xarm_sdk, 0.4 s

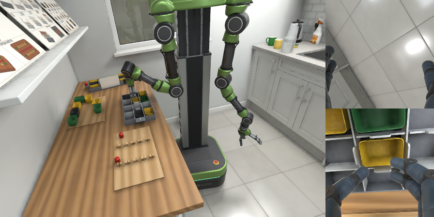R 15 -479 951, -1 -2 -100, 99 16 -1, 31, tips 0 -25 145, 12 24 146, -12 23 147. L 196 383 480, 29 41 -87, -50 -71 -50, 126, tips 0 75 145, 12 -74 147, -12 -74 147. Base. Camera 1204 -315 1539, -85 3 -53, 10 99 -10
right.set_servo_cartesian([15.1, -478.6, 950.9, -179.3, 1.0, 99.3])
right.set_gripper_position(211)
right.move_thumb(0.0, -24.9, 145.3)
right.move_index(11.5, 23.8, 146.5)
right.move_middle(-11.5, 23.1, 146.6)
left.set_servo_cartesian([195.8, 383.1, 479.8, -149.9, 0.1, -35.0])
left.set_gripper_position(850)
left.move_thumb(0.0, 75.2, 145.4)
left.move_index(11.5, -74.1, 146.5)
left.move_middle(-11.5, -74.1, 146.5)
base.move(0.0, 0.0, 0.0)

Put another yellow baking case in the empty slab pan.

right.set_servo_cartesian([-1.8, -597.9, 969.1, -180.0, -0.4, 109.7])
right.set_gripper_position(214)
right.move_thumb(0.0, -24.8, 145.5)
right.move_index(11.5, 23.8, 146.8)
left.set_servo_cartesian([195.8, 383.0, 479.6, -149.9, 0.1, -35.0])
base.move(0.1, 0.0, 0.0)
